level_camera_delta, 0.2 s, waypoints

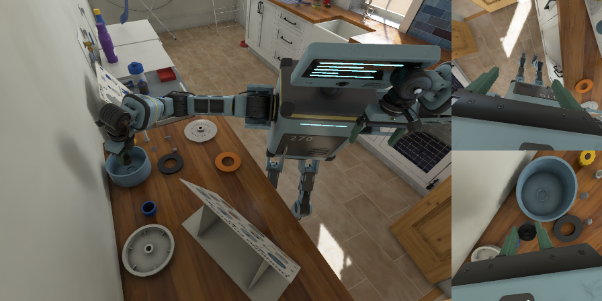R -396 672 587, -20 98 4, 24 1 97, 34. L 460 523 524, 0 100 0, -100 0 9, 110. Base. Camera 868, -1 73 68, 100 1 0

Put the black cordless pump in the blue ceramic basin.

R478510540500499500466 L500500500500500500500 B500500500
